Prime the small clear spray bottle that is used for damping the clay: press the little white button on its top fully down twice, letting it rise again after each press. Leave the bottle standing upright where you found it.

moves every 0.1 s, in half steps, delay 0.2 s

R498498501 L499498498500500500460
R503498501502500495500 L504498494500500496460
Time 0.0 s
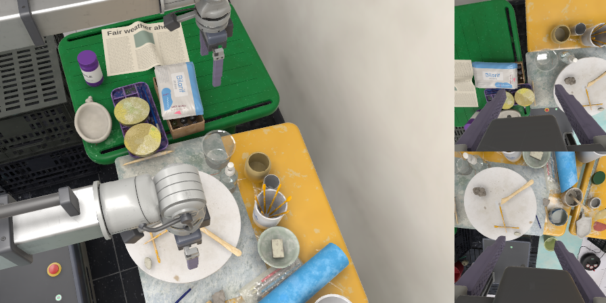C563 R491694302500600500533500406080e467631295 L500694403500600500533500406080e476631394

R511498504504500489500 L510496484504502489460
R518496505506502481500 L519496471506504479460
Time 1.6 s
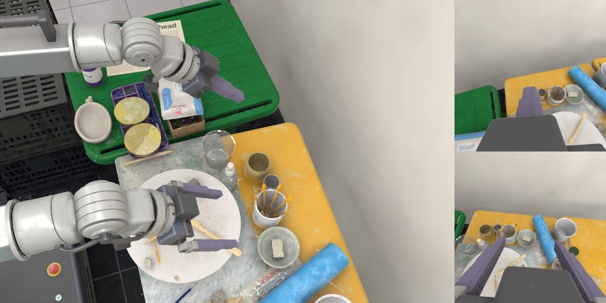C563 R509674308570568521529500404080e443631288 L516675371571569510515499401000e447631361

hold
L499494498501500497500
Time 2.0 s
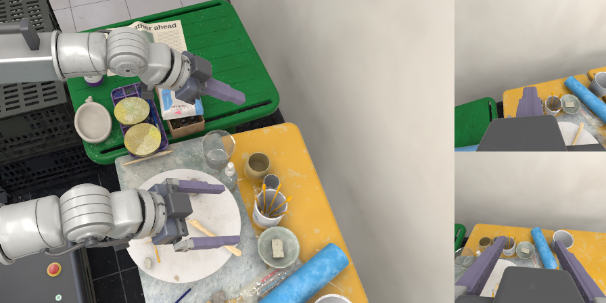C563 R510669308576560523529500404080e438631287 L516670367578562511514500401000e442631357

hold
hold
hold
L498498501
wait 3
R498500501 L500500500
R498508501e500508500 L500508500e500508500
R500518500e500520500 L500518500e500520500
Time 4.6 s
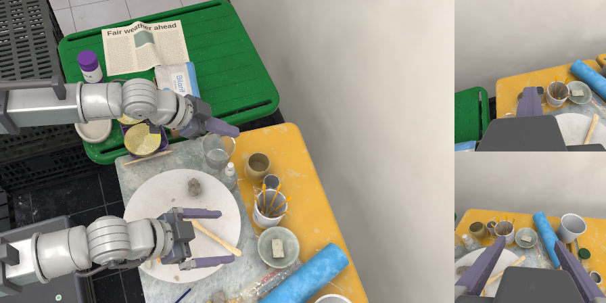C563 R510704308575562522529500404080e439664287 L516705367577563511514500401000e443664357

R500554500e502550499 L498554501e500550500
R500554500e502548499 L500554500e503548501
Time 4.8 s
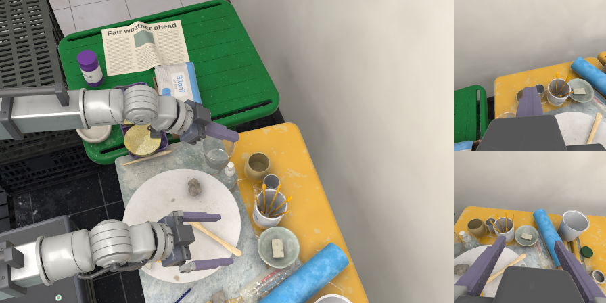C563 R510709308575562522529500404080e439669287 L516710367577563511514500401000e443669357

R499554498e502550499 L500554500e502550499
R499552498e500550500 L499552498e500550500
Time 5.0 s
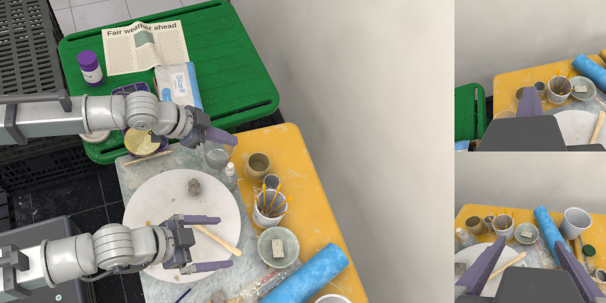C563 R510714308575562522529500404080e439674287 L516715367577563511514500401000e443674357

R498552501e500550500 L499552498e500550500
R498554501e503550501 L500554500e501550502
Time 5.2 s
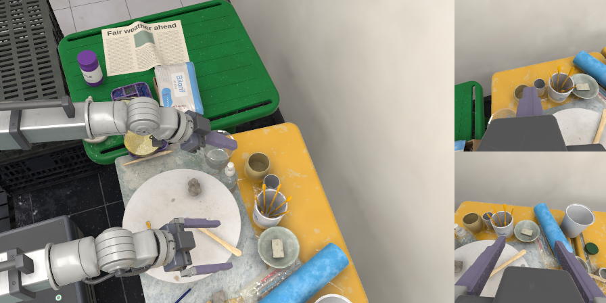C563 R510721308575562522529500404080e439682287 L516721367577563511514500401000e443682357

R498554501e502550499 L500554500e501550502
R500548500e499550498 L498550501e498550501
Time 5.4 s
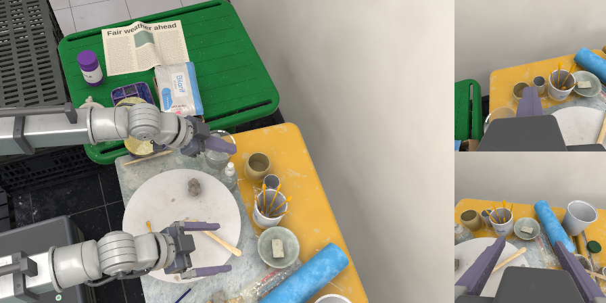C563 R510724308575562522529500404080e439684287 L516725367577563511514500401000e443684357

R500540500e496548497 L498540501e494548501
R500528500e497534499 L498528501e496534500
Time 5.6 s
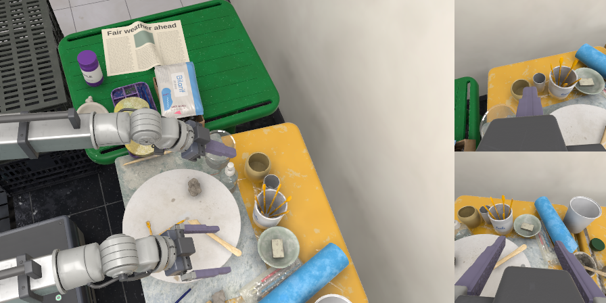C563 R510729308575562523529500404080e439689287 L516730367577563511514500401000e443689357

R498516501e499518498 L500514500e498518501
hold
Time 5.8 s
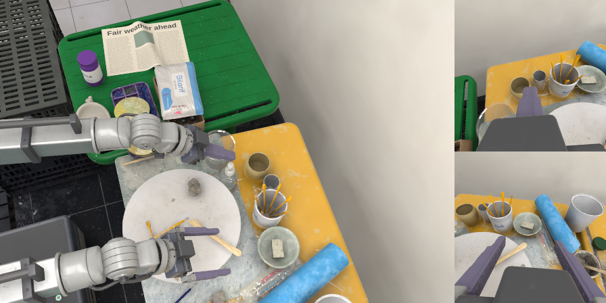C563 R510733308576560523529500404080e438694287 L516734367578562511514500401000e442694357

hold
hold
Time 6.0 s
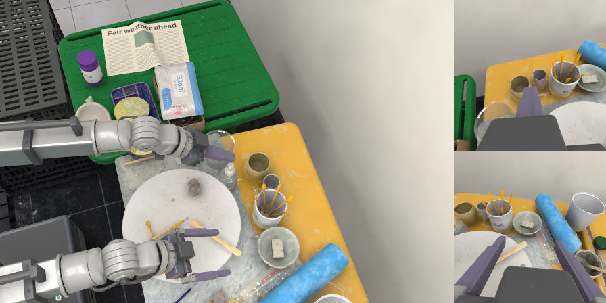C563 R510734308576560523529500404080e438696287 L516735367578562511514500401000e442696357

R500498500 L499506498500500504500
L501516497498500510500
L504524498498500514500
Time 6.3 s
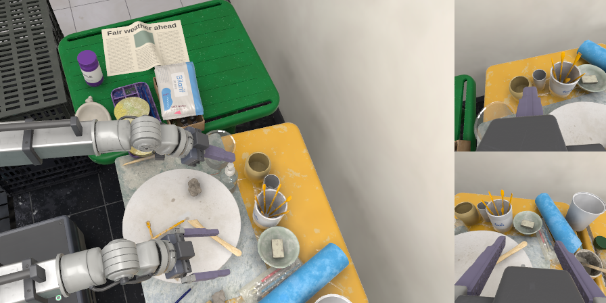C563 R510734308576560523529500404080e438696287 L516736367577562511514500401000e442696357

L504526498497500517500
L502526499497500517500
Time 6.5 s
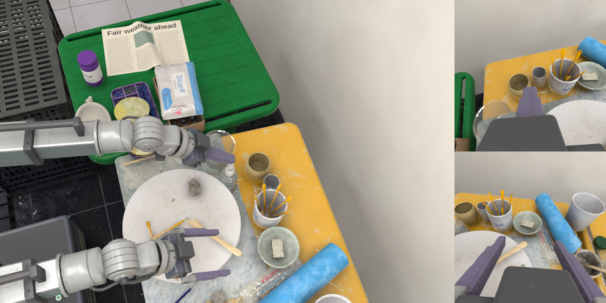C563 R510734308576560523529500404080e438696287 L516738367574566510514500401000e445696357

L499522498499500516500
L498520501498500514500
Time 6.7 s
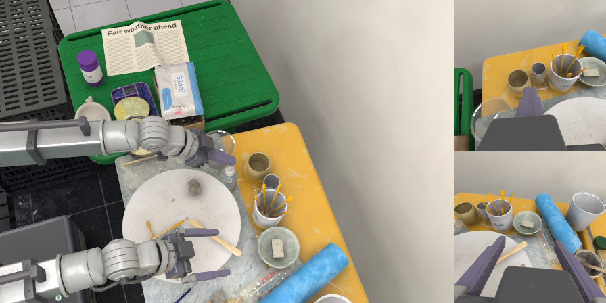C563 R510734308576560523529500404080e438696287 L516740366571569510514500401000e446696357

L498518501498500514500
L500516500
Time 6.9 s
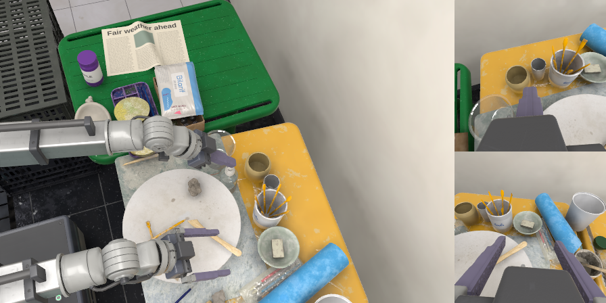C563 R510734308576560523529500404080e438696287 L516742366568573509514500401000e448696357

L500512500500500509500
hold
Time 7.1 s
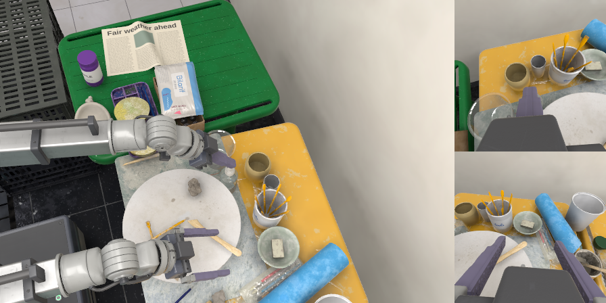C563 R510734308576560523529500404080e438696287 L516743366565575509514500401000e450696358

hold
hold
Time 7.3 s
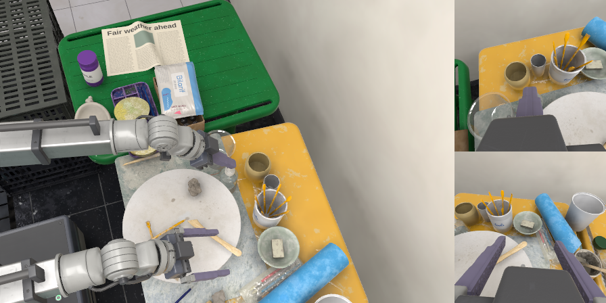C563 R510734308576560523529500404080e438696287 L516744366565576509514500401000e451696358

L498502501500500500500
L498494501499500494500
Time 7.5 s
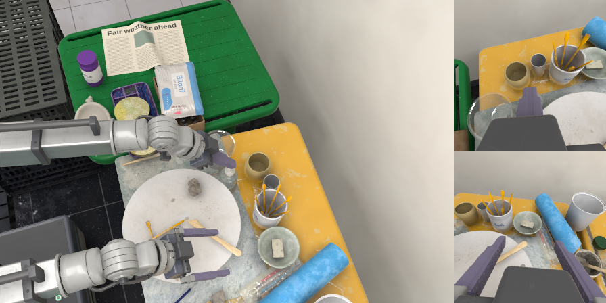C563 R510734308576560523529500404080e438696287 L516744366565576509514501401000e451696358

L498486501500500491500
L498482501501500488500
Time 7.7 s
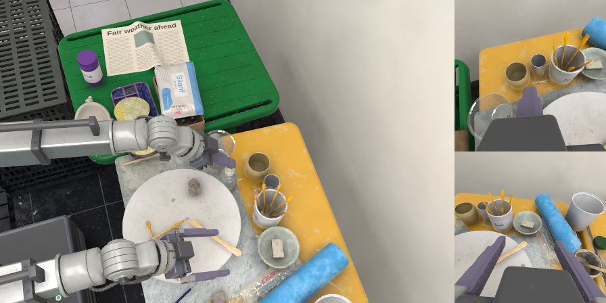C563 R510734308576560523529500404080e438696287 L516743366566575509514500401000e451696357

L500484500502500490500
L500486500501500493500
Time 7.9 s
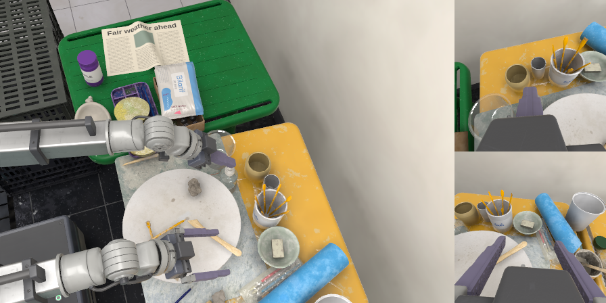C563 R510734308576560523529500404080e438696287 L516742366568572509514500401000e449696357

L500494500
L498502501499500503500
